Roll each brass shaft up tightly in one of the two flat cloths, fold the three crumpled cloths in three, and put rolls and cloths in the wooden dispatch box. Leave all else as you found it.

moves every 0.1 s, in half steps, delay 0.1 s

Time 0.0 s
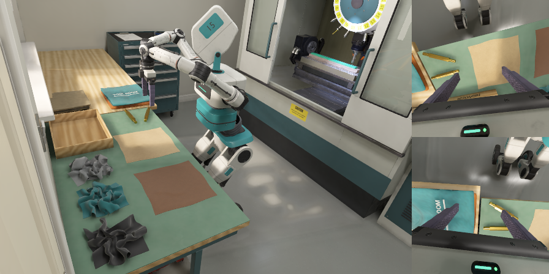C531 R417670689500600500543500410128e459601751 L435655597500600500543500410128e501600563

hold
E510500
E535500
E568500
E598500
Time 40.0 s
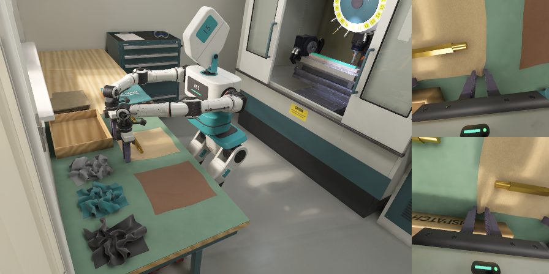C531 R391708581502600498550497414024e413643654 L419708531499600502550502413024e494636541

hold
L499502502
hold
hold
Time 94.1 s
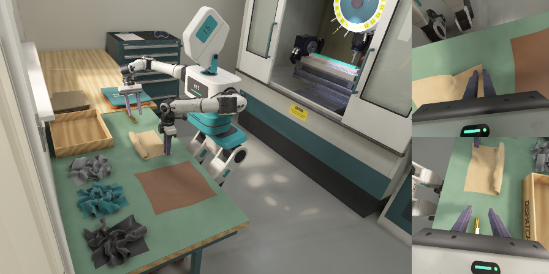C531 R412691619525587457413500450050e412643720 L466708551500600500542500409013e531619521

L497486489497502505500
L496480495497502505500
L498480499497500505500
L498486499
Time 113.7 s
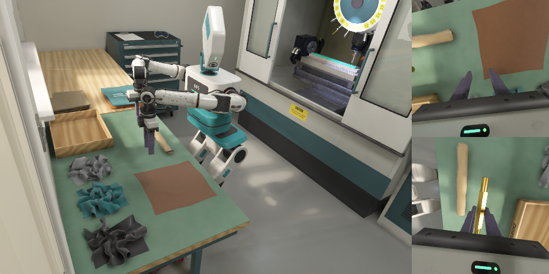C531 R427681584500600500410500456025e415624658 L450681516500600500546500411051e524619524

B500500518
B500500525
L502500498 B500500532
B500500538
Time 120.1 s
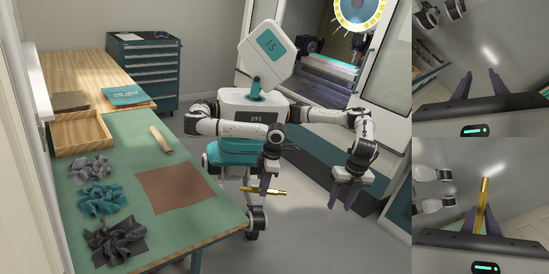C531 R565681457500600500490500400025e499624482 L635681440500600500600500492051e670619510

L500500500 B500500422
B500500420
R498496501 B500500419
B500500419
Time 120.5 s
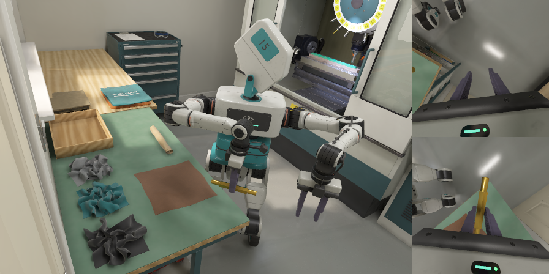C531 R536681460500600500466500406025e478624501 L599681427500600500594500467051e651619486

B500500420
B500500421
B500500423
B500500426
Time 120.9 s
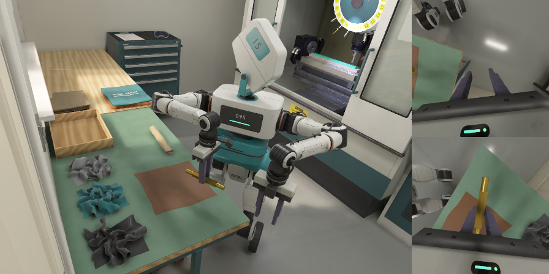C531 R509681471500600500444500417025e463624525 L562681423500600500583500445051e626619468

B500500430
B500500434
B500500438
B500500443
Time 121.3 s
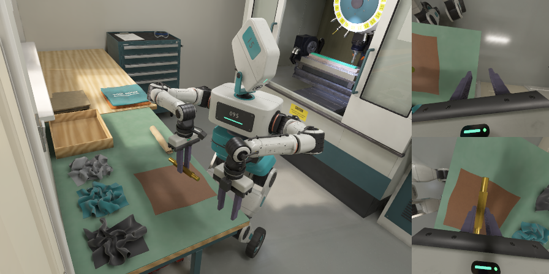C531 R488681486500600500428500431025e454624549 L529681427501600500570500428051e601619457

R503496499 L503500499 B500500450
B500500456
B500500462
R500496500 B500500469
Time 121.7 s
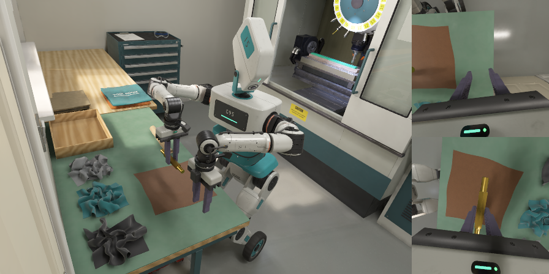C531 R475681498500600500418500443025e452624567 L507681434500600500558500419051e581619453

B500500476
B500500483
R502496499 L504500499 B500500491
hold
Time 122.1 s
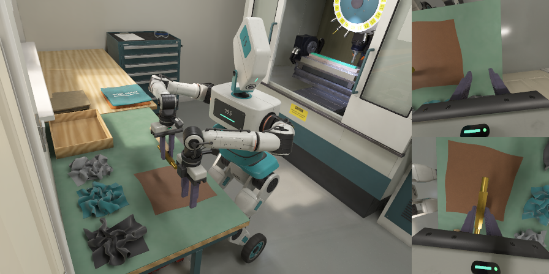C531 R470681505500600500414500449025e451624576 L498681439500600500552500415051e572619452

hold
L500498500500498500500
hold
hold
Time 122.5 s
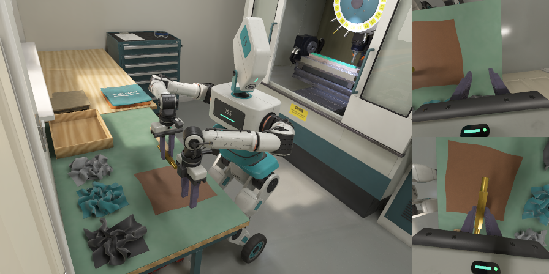C531 R471681504500600500414500449025e451624576 L498681438500600500553500415051e572619452

hold
E494501
E474505
E444511
E410517
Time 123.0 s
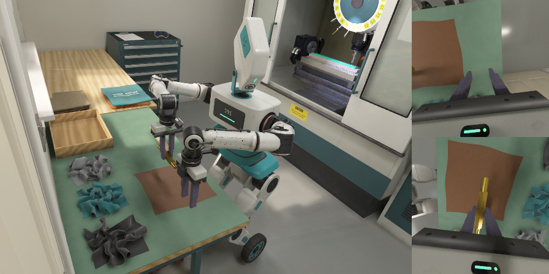C531 R470681505500600500414500449025e451624576 L498681438500600500553500415051e572619452

E383522
E365526
E359527
E366526
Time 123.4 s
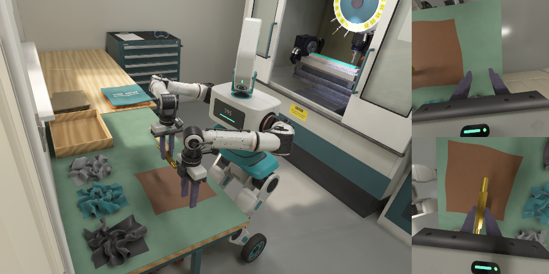C531 R470681505500600500414500449025e451624576 L498681438500600500553500415051e572619452

E386522
E416516
E452509
hold
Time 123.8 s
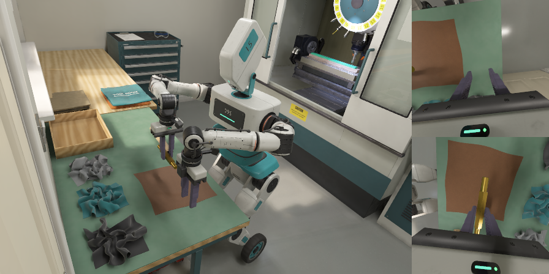C531 R470681505500600500414500449025e451624577 L498681438500600500553500415051e572619452

hold
hold
hold
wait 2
R500500494
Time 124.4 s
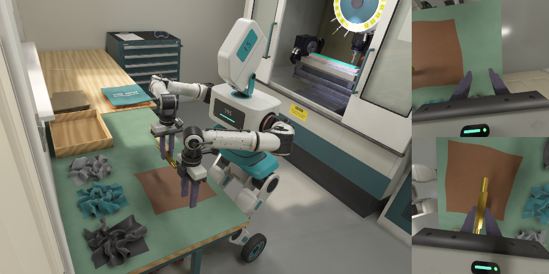C531 R470681505500600500414500449025e451624576 L498681438500600500553500415051e572619452

R499506486 L499500501
R501518476 L496502502
R500526465500502500500 L493502502
R500534456 L492502500
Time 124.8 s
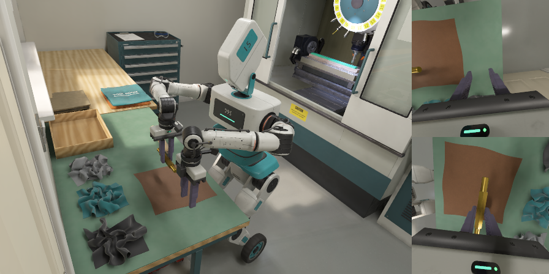C531 R470684501500600500414500449025e453625574 L498681439500600500553500415051e571619452

R498540452499502501500 L490502502
R498546455 L489504500
R500548459 L487506496
R499544469 L487506493501502501500
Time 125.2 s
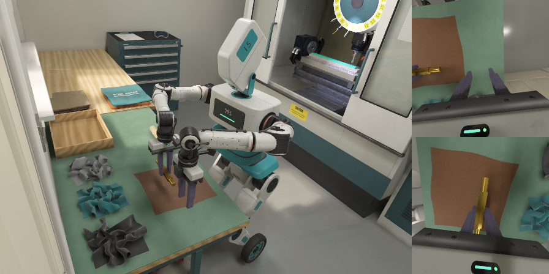C531 R470694490500600500413500450025e457630565 L495682439500600500553500415051e569620453

R499538480 L487506493
R500532489 L490506496500502500500
R500528494 L494504497
R500522497 L497500497
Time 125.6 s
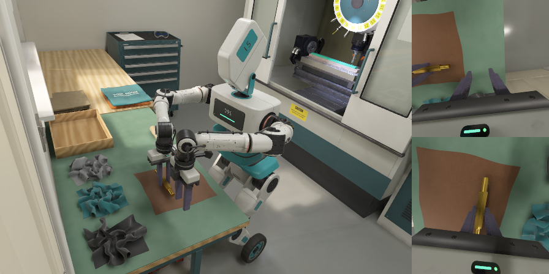C531 R470703486500600500413500450025e460636561 L493683437500600501552500414051e566621454

R501514499
R500506500
R501502501
hold
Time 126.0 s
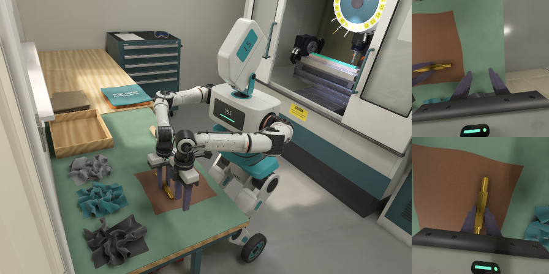C531 R470707486500600500413500450025e460638560 L492683437500600501552500414051e565621454

hold
R500496500
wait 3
R500496500500500500504
hold
R501500501500500500510
R501500501500500500503
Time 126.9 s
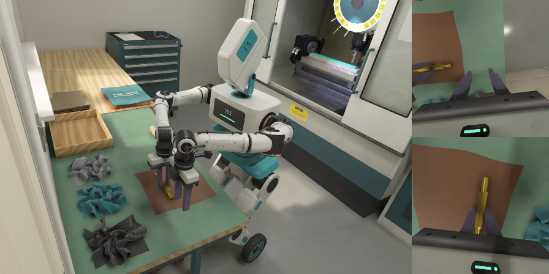C531 R470707486500600500413500450026e460638560 L492683437500600500552500414051e565621454

R500500500
hold
R500502500500500500516
hold
hold
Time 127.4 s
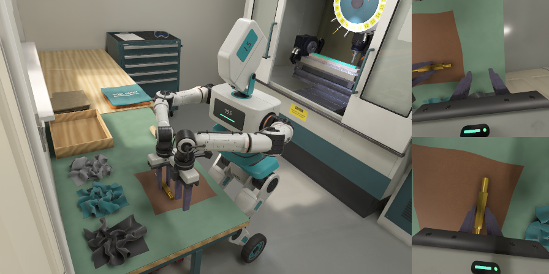C531 R470707486500600500413500450028e460638560 L492683437500600500552500414051e565621454

hold
hold
hold
R500494500 L499500501
R497472503500496500500 L493502502499502501500
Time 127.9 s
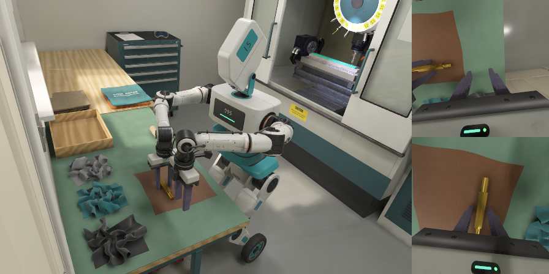C531 R470707486500600500413500450043e460638560 L492683437500600500552500414051e565621454

R495452506500492500503 L485506505500504500500
R489448512500484500500 L479508508
R482458516500478500504 L475510509500502500500
R475472518500472500500 L476512508
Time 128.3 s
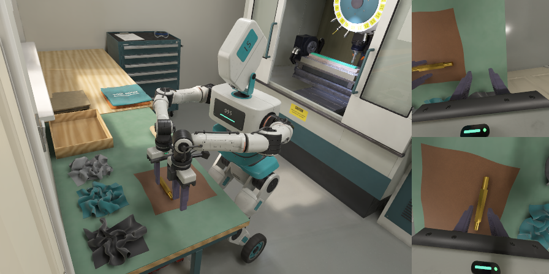C531 R469699487500600500417500444043e459634562 L489684438500600501550500414051e562622455

R471484519500468500500 L478510507
R468492522500466500500 L479510508
R468494522500464500500 L482510508
R468496520501464499500 L483508506
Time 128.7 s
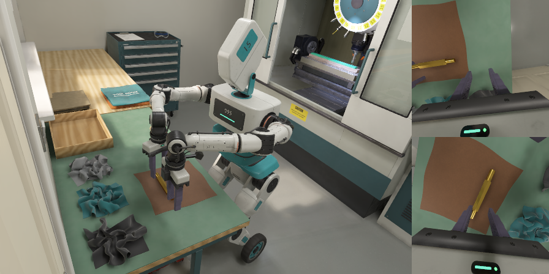C531 R462694492500600499433499426047e455632567 L484687440500600500550500413051e557624457

R468496517503466500500 L485508505
R469498515501466501500 L485510508
R471498517499466501503 L486510506
R471498517500466500500 L483508506
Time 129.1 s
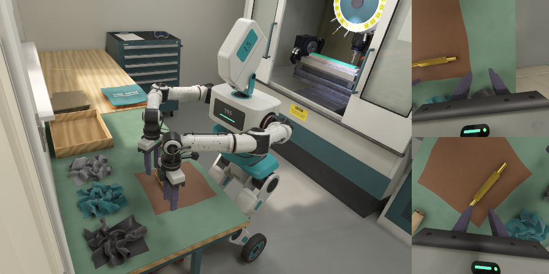C531 R455694496500600500456500410047e453633571 L481689441500600500550500413051e554625459

R471498514500466500500 L483510509
R474500511500466500500 L483512509
R475502512500466500500 L483510509
R476504511500466500500 L483510509
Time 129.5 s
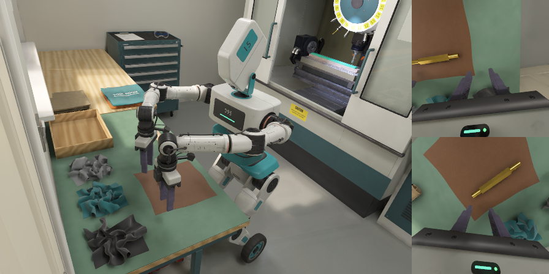C531 R449693499500600500481500402050e451633574 L477691443500600500550500413051e550627461

R476506508500466500500 L482512511
R478508507500466500500 L482512511
R478508507500466500500 L482512511
R478510507499466501500 L482512511501500501500
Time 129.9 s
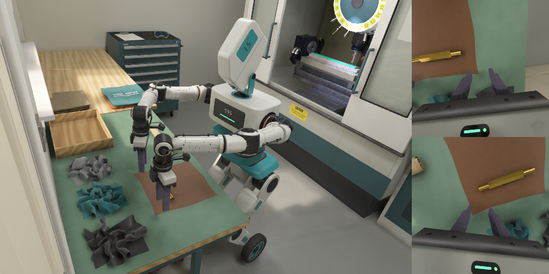C531 R444695501501600500508500400050e449634576 L473694445500600500550500413051e546629464

R478512507499466501500 L482514511e485504513
R480516506500464500500 L482518511
R480520506499466499500 L482522508
R483528503497474500500 L485532508501500501500
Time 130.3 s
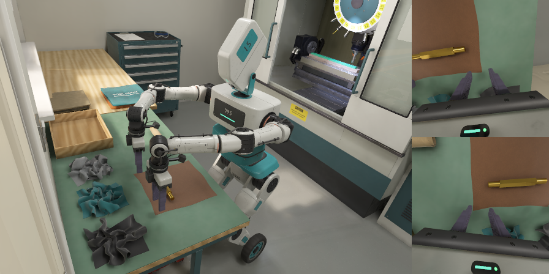C531 R439697502501600499535499406050e448636577 L469697448500600501550501413051e542631467

R489532503499482501500 L489536506
R496532502500488500500 L494532503
R497526500500494500500 L497526500
R497518500 L500518500
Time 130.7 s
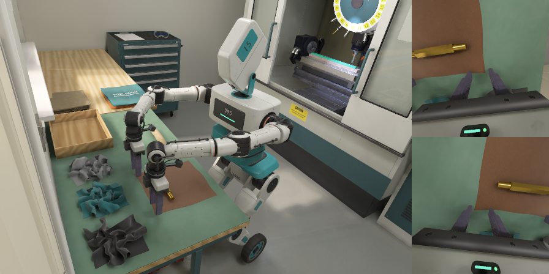C531 R437704503501600498549498413050e447640579 L467704449499600502550502413051e540635468

R500512500 L500510500
hold
L500502500
hold
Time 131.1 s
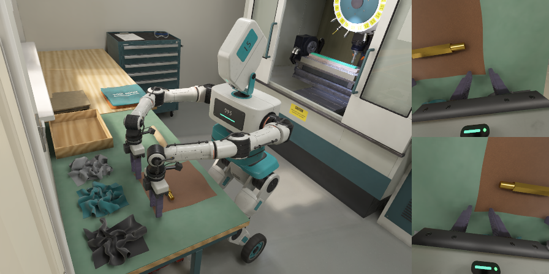C531 R436707503501600498550498413050e447641579 L467707449499600502550502413051e540636468

hold
R500502500500498500500 L500502500
R501506501 L501506501
R501508501 L501508501
R500508500500500500495 L500508500500500500494
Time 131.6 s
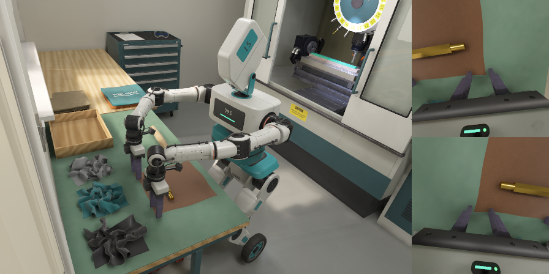C531 R436708503501600498550498414050e447641579 L467708449499600502550502413051e540637467

R501504499 L499504501
R501502496500500500489 L497502503500500500489
R503502494 L496502507
R503502494500500500484 L497502506500500500495
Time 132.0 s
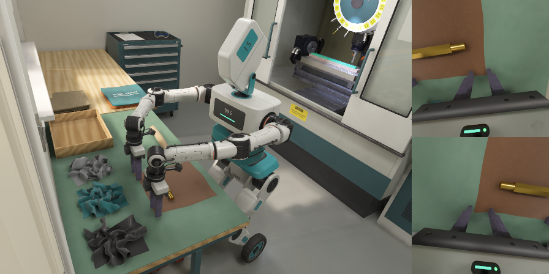C531 R437708503501600498550498414045e447642578 L467708450499600502550502413039e540637468

R503502494 L497502506
R504502496499500499495 L496502504500500500495
R504502496 L496502504
R501502496500500500495 L497502506501500501495
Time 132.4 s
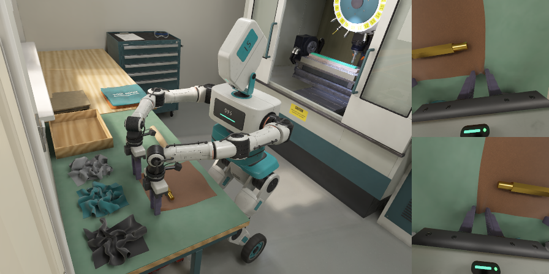C531 R437708502501600498550497414029e448642578 L466708451499600502550502413029e540637468

R504502493500500500500 L496502507
R503502494500500500496 L496502504503500500495
R501502496499500499500 L496502504
R503502497499500499495 L497502503500500500496
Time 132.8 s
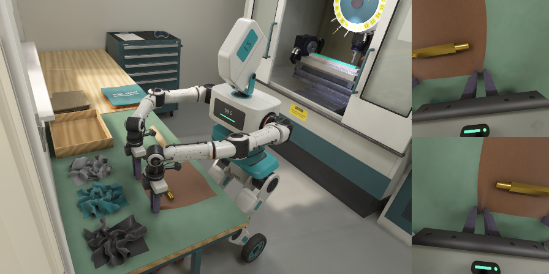C531 R438708501501600498550497414020e448642577 L465708452499600503550504413019e539637468

L497502503501500501500
R501502496499500499493 L497502503501500501493
R504502493496500499493 L496502507503500503493
R503502494496500499495 L497502506503500503495
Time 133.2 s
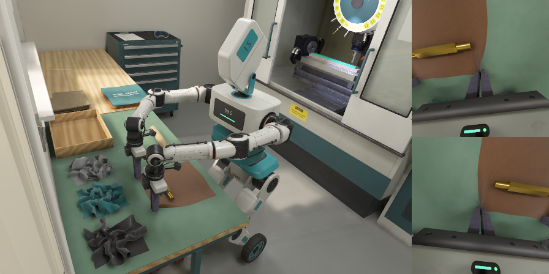C531 R439708500502600496550495414005e448642577 L465708453498600504550505413005e539637468

R503502494 L497502506
hold
hold
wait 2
R500498500500500503500 L499500501499500501500
